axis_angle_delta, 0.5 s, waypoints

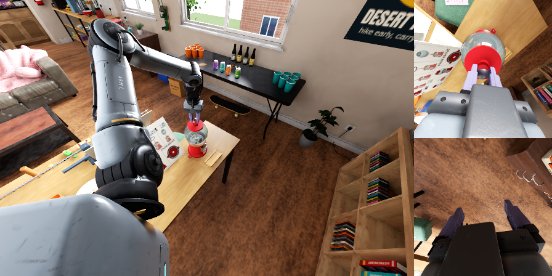R 602 -233 128, 0 0 -100, 0 -100 0, 94. L 212 690 299, 0 0 -100, 95 -32 0, 27. Base. Head 80 50. Camera 173 76 868, 11 63 -77, 98 -18 0

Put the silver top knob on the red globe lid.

left position: 0.0 0.0 -0.5; rotation: 0.00 0.00 -1.00 11.5; gripper: 1.9
